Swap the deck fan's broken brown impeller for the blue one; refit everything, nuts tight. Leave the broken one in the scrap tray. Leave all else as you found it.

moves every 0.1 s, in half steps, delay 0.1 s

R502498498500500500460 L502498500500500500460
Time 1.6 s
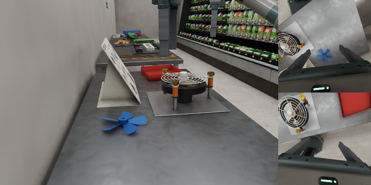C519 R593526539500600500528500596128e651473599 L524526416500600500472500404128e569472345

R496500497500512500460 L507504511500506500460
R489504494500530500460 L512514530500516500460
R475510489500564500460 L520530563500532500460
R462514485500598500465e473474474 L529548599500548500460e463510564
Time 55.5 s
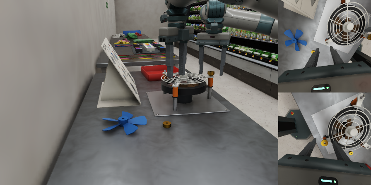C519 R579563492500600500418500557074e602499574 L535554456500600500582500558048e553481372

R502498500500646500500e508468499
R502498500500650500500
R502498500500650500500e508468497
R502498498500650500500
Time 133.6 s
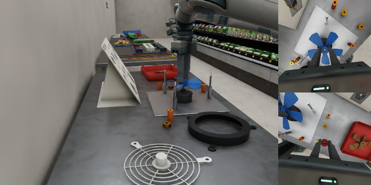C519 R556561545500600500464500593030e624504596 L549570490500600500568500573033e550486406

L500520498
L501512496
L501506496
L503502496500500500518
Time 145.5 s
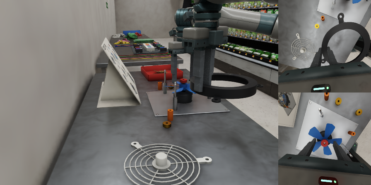C519 R549570490500600500584500554076e594501562 L548553408499600500584501554023e573489327

R502498500500372500460
R502500500500416500460
R502498502500458500460
R502498502500486500464
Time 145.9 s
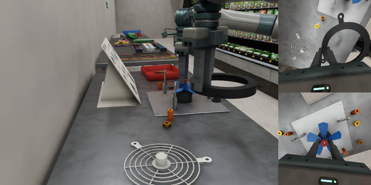C519 R548570490500600500534500594030e593503562 L548553408499600500584501554023e573489327

hold
hold
R504498503500522500500
R504498503502566500500
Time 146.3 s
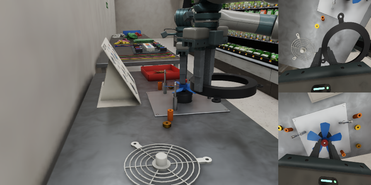C519 R548570490500600500531501595030e593503562 L548553408499600500584501554023e573489327

R504498503500610500500e501486496
R504498503500638500500
R504498503500648500500
R504498503500652500500e503474494
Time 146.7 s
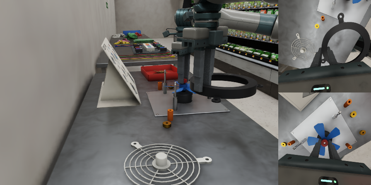C519 R548570490500600500579501561030e594501562 L548553408499600500584501554023e573489327

R504498503500652500500
R504498503500654500500
R504498503500654500500
R504498501500654500500
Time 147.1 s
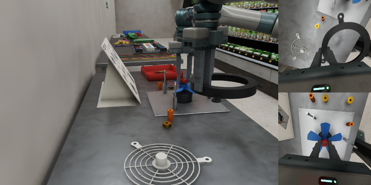C519 R549570490500600500598500480030e595496561 L548553408499600500584501554023e573489327

R504498501498652500500e503474492
R502498500498652500500
R502498500498654500500
R502498500498654500500
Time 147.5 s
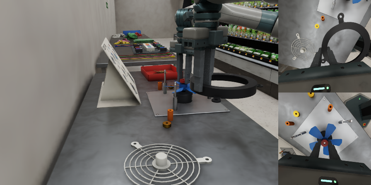C519 R549570490500600500548500412030e595492560 L548553408499600500584501554023e573489327

R502498500500654500500
R502498502500652500500e506466489
R502498502500652502500
R502498502500654502500
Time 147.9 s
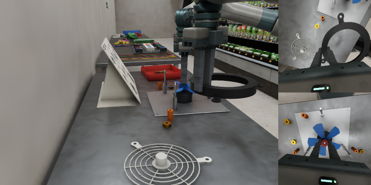C519 R549570489500600500464500407030e596486558 L548553408499600500584501554023e573489327

R500498502500654502500
R500498502500654502500
R500498502500652502500
R502498502500652500500
